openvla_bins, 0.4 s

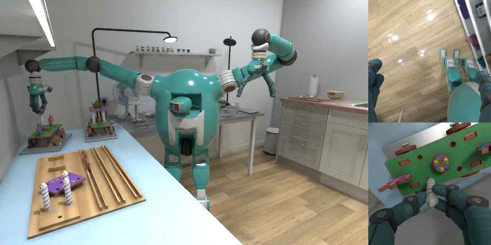R -782 -64 1180, 0 97 25, -3 25 -97, 6, tips 0 -12 146, 12 12 147, -12 11 147. L 318 -127 957, 0 97 25, -100 -1 3, 126, tips 0 75 145, 12 -74 147, -12 -74 147. Base. Camera 414, 0 -97 -25

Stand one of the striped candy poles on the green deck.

125 132 131 128 123 127 0 128 128 128 128 128 128 128 128 128 128 128 128 128 128 128 255 128 128 128 128 128 128 128 128 128 128 128 128
